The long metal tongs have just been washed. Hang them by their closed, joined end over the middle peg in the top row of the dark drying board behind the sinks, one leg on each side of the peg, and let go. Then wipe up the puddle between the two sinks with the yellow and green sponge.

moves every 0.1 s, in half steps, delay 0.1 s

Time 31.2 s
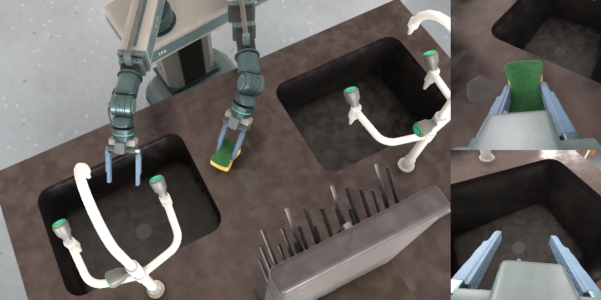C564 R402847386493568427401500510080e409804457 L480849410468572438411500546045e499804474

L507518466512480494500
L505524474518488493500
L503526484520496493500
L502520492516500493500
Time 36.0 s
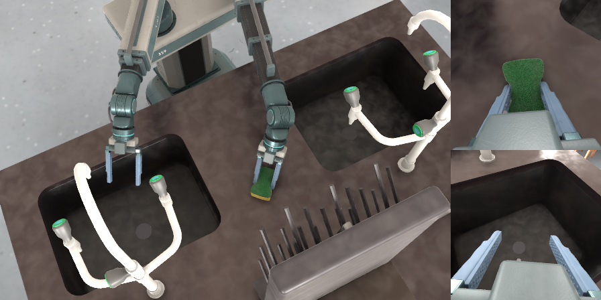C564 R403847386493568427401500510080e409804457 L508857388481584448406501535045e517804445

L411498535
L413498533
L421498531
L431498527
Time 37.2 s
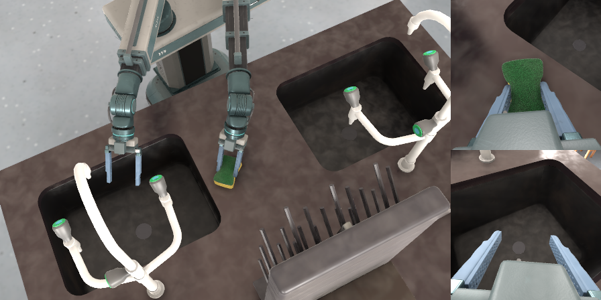C564 R402847386492568427401500510080e409804457 L481856398481583448406501535045e492804456

L493468514480502509500
L495460520476504511500
L495466536482514509500
L494480548490526504500
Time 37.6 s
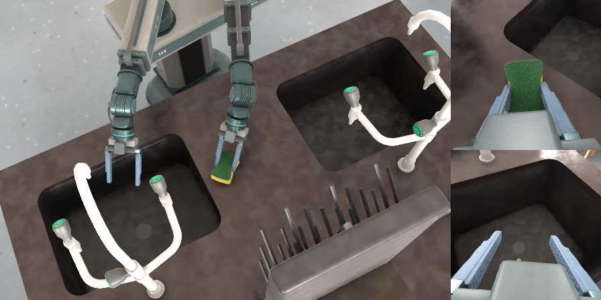C564 R402847386493568427401500510080e409804457 L479851401474574438407499537045e494804465

L494492556496532500500
L496496560500532500500
L498504560504528498500
L498512556508524494500
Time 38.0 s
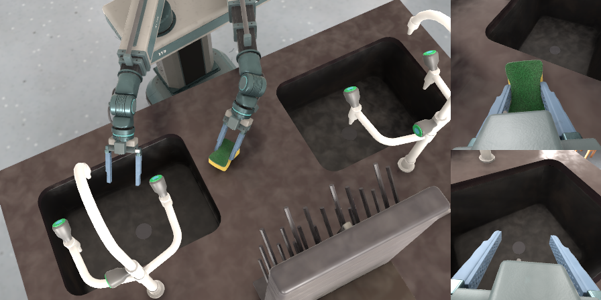C564 R402847386493568427401500510080e409804457 L478849413461572443417500556045e500804473

L498522542514516491500
L499526528516506489500
L499522516514500489500
L502516512510500490500
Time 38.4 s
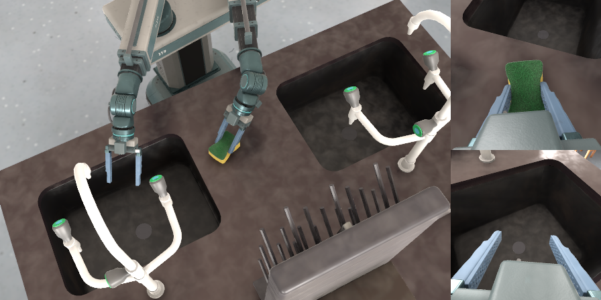C564 R402847386493568427401500510080e409804457 L478854420461580454423499564045e501804475

L502508508
hold
hold
hold
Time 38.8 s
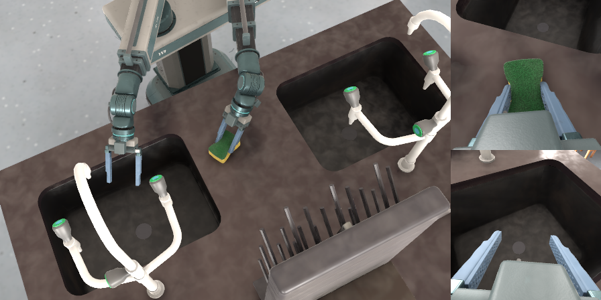C564 R402847386493568427401500510080e409804457 L478856421464582456423500564045e499804474

L500498502
hold
hold
hold
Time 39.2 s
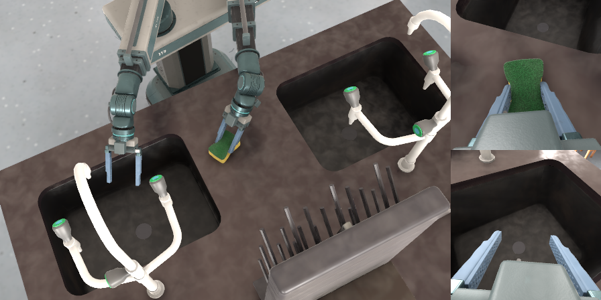C564 R402847386493568427401500510080e409804457 L478856421464582456423500564045e499804474

L502498502500500500527
hold
hold
L500498502
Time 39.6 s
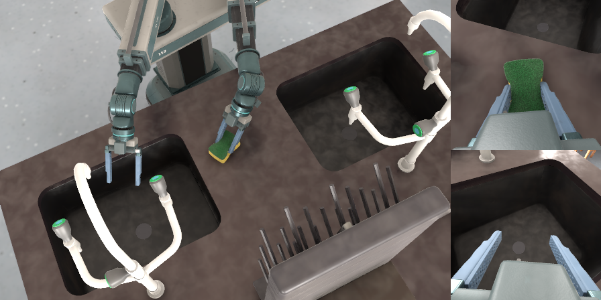C564 R402847386493568427401500510080e409804457 L478856421464582456423500564046e499804474

hold
hold
L500494502498500502508
L500484502492498506500
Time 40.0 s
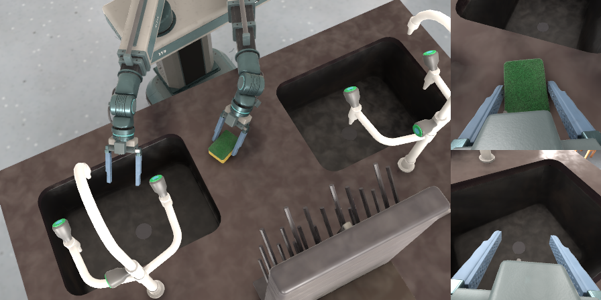C564 R402847386493568427401500510080e409804457 L478856421464582457423500564079e499804474

L502472502486498511500
L502458502477498519500
L502446500473500523500
L498440498471500523500
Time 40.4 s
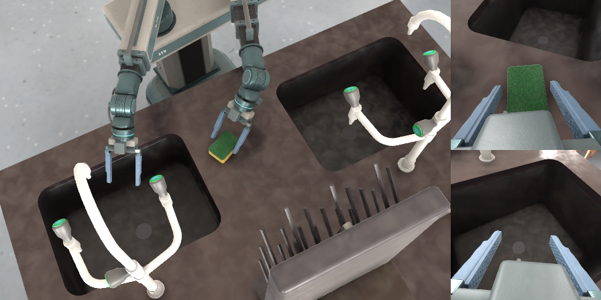C564 R402847386493568427401500510080e409804457 L478850421456573447422499563080e502804479

L498438498471500521500
L498440500475500521500
L502448502479500517500
L502460502484500511500
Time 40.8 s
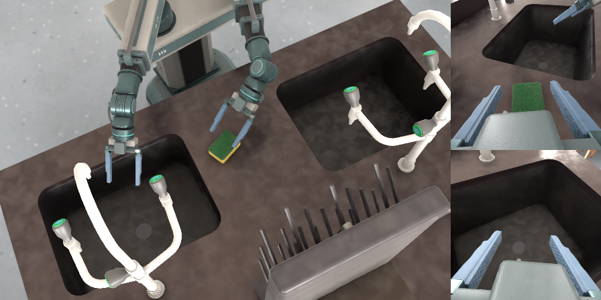C564 R402847386493568427401500510080e409804457 L478838421447554435423499563080e507804486

L502472504490500508500
L502484504
L502492502498500502500
hold
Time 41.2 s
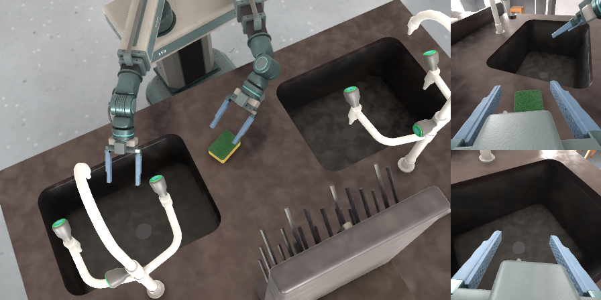C564 R402847386493568427401500510080e409804457 L478834421444547432423500563080e508804489

hold
hold
hold
hold
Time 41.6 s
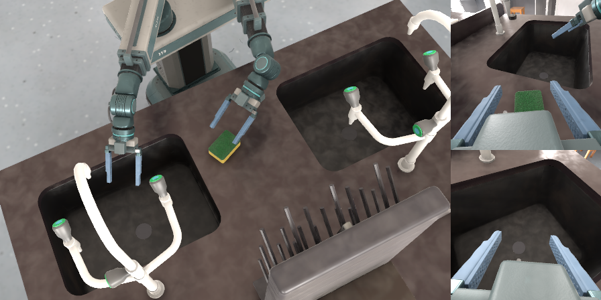C564 R402847386493568427401500510080e409804457 L478834421444547432423500563080e509804489

hold
hold
hold
hold
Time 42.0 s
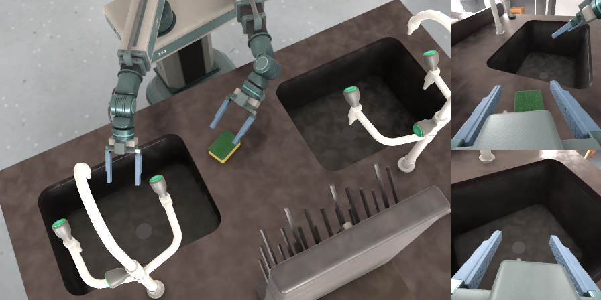C564 R402847386493568427401500510080e409804457 L478834421444547432423500563080e509804489

L500498502
hold
hold
hold
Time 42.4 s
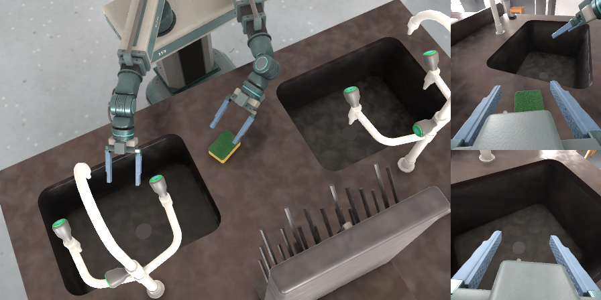C564 R402847386493568427401500510080e409804457 L478834421444547432423500563080e509804489

hold
hold
hold
hold
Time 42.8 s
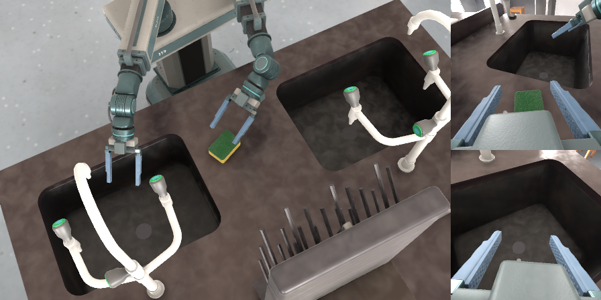C564 R402847386493568427401500510080e409804457 L478834421444547432423500563080e509804489

done
